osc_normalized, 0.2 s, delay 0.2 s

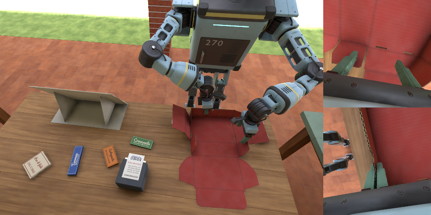R 386 -52 55, 3 18 -98, 100 7 4, 3. L 512 124 67, 0 -1 -100, -100 -5 0, 90. Base. Camera 1016 -225 867, -61 -8 -79, -13 99 0

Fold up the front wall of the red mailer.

[0.000, 0.000, 0.000, 0.000, 0.000, 0.000, 1.00, -0.180, 0.035, 0.098, -0.031, 0.000, 0.000, 0.10, 0.000, 0.000, 0.000]
